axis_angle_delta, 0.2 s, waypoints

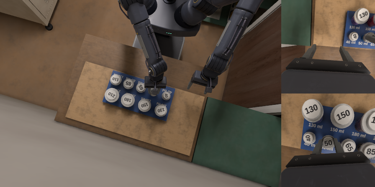R 574 70 86, 33 9 -94, 26 -96 0, 38. L 511 284 157, 34 0 -94, 0 -100 0, 80. Base. Camera 761 45 1119, -15 -4 -99, -29 96 0

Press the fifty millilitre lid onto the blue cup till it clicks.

right position: 0.0 0.1 -1.0; rotation: -0.64 0.77 0.00 0.1; gripper: 5.4
left position: 0.0 0.0 0.0; rotation: 0.86 -0.49 -0.13 0.2
base: 0.0 0.0 0.0
